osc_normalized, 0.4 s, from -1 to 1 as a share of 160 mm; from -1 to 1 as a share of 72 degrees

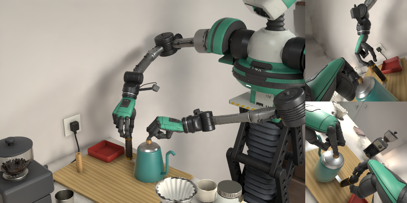R 455 -332 161, 0 0 -100, 90 43 0, 28, tips 16 25 124, 24 69 125, 6 68 125, -10 40 65, -21 39 57. L 439 -219 172, 44 -48 -76, -51 56 -65, 0, tips 21 -44 80, 17 -51 125, 6 -44 75, -10 -40 66, -22 -39 60. Base. Camera 1292 697 811, -64 -68 -37, -72 69 -1

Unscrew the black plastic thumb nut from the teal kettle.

[-0.007, 0.009, -0.002, 0.003, 0.008, -0.518, 0.39, -0.006, -0.004, 0.003, 0.000, 0.000, 0.000, 0.000, 0.000, 0.000, 0.000, 0.000, 0.000, -0.004, -0.001, 0.014, 0.000, 0.000, 0.000, 0.000, 0.000, 0.000, 1.00, 0.000, 0.000, 0.000, 0.000, 0.005, -0.007, 0.000, 0.000, 0.000, 0.000, 0.000, 0.000, 0.000, 0.000, 0.000, 0.000, 0.000, 0.000]
